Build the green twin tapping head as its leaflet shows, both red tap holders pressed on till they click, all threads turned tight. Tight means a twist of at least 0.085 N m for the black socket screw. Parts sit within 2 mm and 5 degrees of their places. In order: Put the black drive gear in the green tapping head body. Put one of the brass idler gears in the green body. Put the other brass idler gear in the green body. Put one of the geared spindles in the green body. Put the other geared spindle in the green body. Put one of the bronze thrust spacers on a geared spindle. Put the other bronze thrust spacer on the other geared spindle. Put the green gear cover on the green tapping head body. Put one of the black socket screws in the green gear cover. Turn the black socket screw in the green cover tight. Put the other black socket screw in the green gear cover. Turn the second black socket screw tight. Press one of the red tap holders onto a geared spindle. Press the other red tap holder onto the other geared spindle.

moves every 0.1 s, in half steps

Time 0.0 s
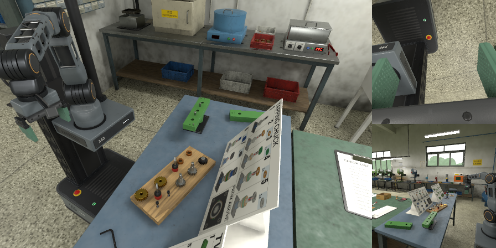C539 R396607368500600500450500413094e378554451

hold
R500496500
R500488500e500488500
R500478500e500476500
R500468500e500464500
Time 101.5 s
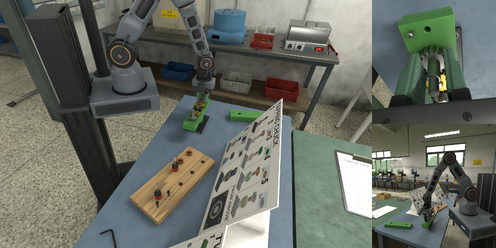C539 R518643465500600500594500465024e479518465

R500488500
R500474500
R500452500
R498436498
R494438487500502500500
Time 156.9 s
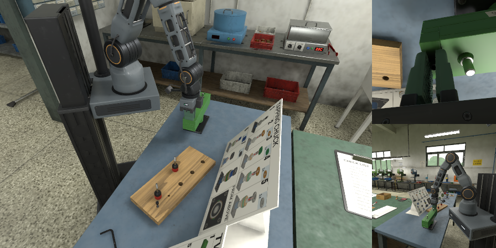C539 R502638423500600500535500594008e467514444

hold
hold
R502498498498496500510
R502498498498484500505
R502498498500446498500
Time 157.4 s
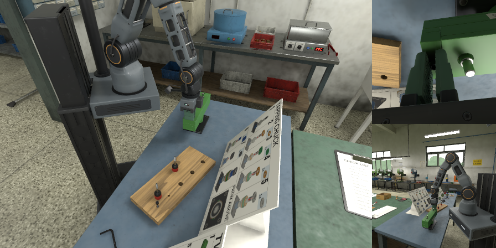C539 R502638423500600500526500597008e467514444

R502498498500406498500
R502498498500384500500
R500500500500380500500
R500500500500382500500
R500500500498382500500
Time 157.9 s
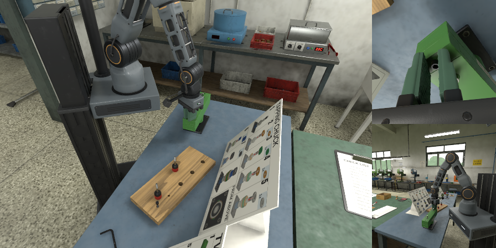C539 R502638423500600500428500570014e467514444

R500500500498382500500
R500500500500382500500
R500500500500382500500
R500500500500382500500
R500500500500382500500
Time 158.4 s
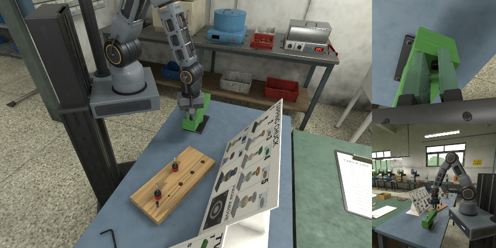C539 R502638423501600500405501468013e467514444

R500500500500382500500
R500500500500382500500
R500500500498382500500
R500500500498380500500
R500500500498380502500
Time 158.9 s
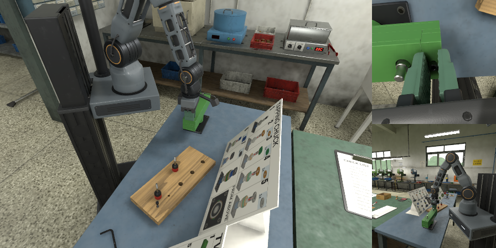C539 R502638423501600499486500401013e467514444

R500500500500382502500
R500500500500382500500
R500500500500382500500
R500500500500386500487
R500500500500408500500
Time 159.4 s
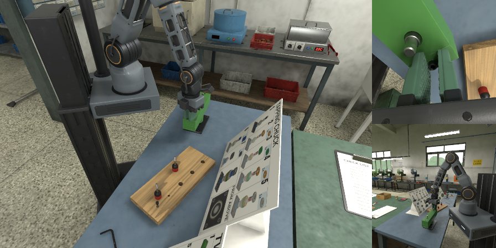C539 R502638423500600500580500440013e467514444

R500498500500438500500
R500498500500480500500
R500500500500520500500
R502500498500562500500
R502500498500594498500
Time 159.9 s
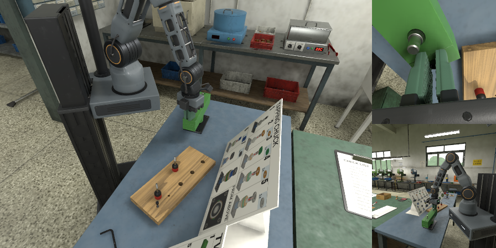C539 R502638423500600500572500431009e467514444

R504500497500610498500
R504500497500614500500
R504500497500614500500
R504500497500612500500
R504500497500612500500
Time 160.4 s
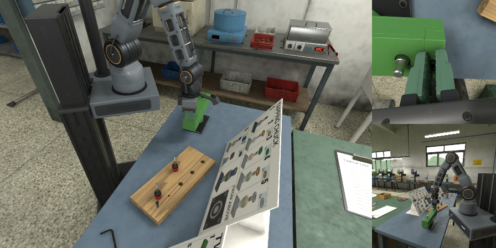C539 R502638423500600500478500402009e467514444

R504500497500614498500
R504500497500614498500
R504500497500612500500
R504500497500612500500
R504500497498612500500
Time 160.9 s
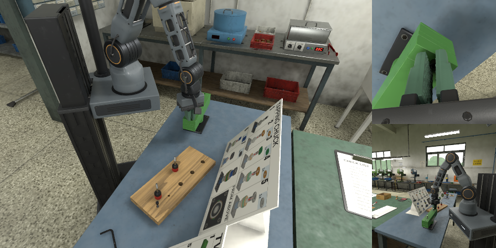C539 R502638423500600500405500468009e467514444

R504500497498614498500
R502500498500614498500
R502500498500612498500
R502500498500612500500
R502500498500614500500
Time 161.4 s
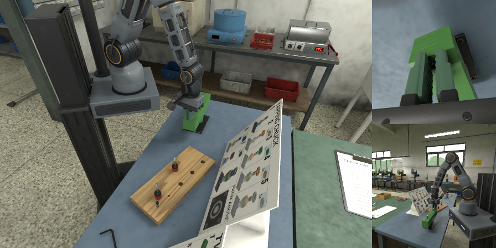C539 R502638423500600500424500565009e467514444

R502500498500614500500
R502498498500612500500
R502498498500612500500
R502498498500612500500
R502498498498606500500
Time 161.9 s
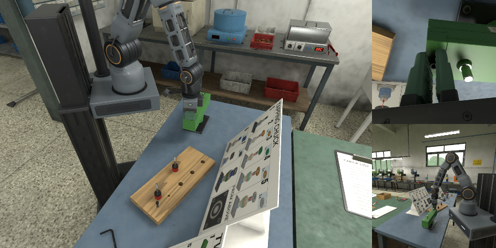C539 R502638423500600500516500599009e467514444

R502498498498568500500
hold
R502498498500504498500
hold
hold
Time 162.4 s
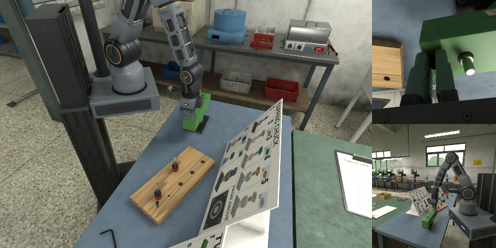C539 R502638423500600500535500594009e467514444

R502498498500496500510
R502498498500484500505
R502498498500446500500
R502498498500406498500
R502498498500386498500
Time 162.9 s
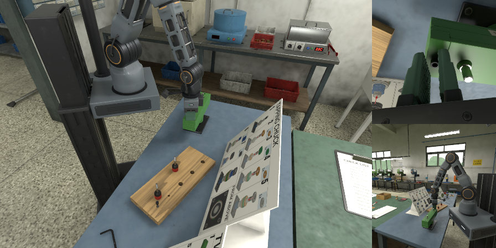C539 R502638423501600500487500599014e467514444

R500500500498382500500
R500500500498380500500
R500500500500380500500
R498500500500382500500
R500500500500382500500
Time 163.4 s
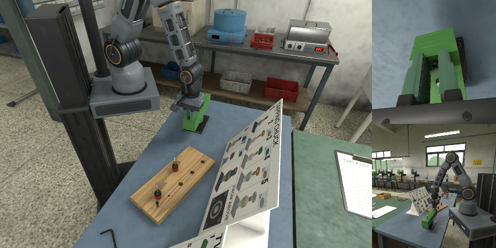C539 R502638423501600500405501533014e467513444

R500500500500382500500
R500502500500382500500
R500500500498382500500
R500500500498382500500
R500500500500382500500
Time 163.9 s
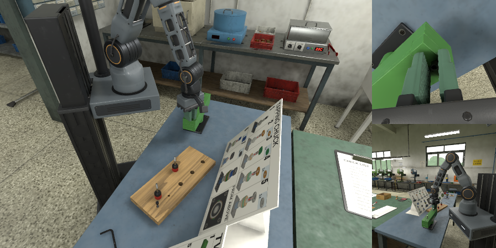C539 R502638423501600499428500431014e467513444

R500500500500382502500
R500500500498382500500
R500500500500380500500
R500500500500382500500
R500500500500382500500
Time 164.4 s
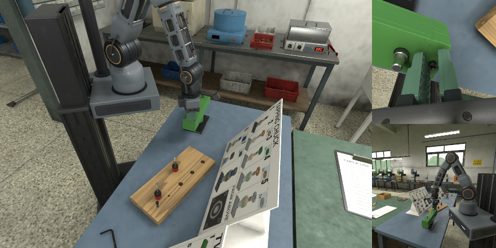C539 R502638423501600500529500404014e467514444

R500500500498382500500
R500500500498386500486
R500500500500408500500
R500500500500438500500
R500500500500480500500
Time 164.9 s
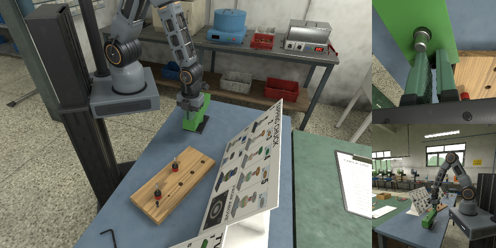C539 R502638423500600500589500455009e467514444

R502498498500520500500
R502498498500562500500
R502498498500594500500
R504498497500610500500
R504498497500612500500
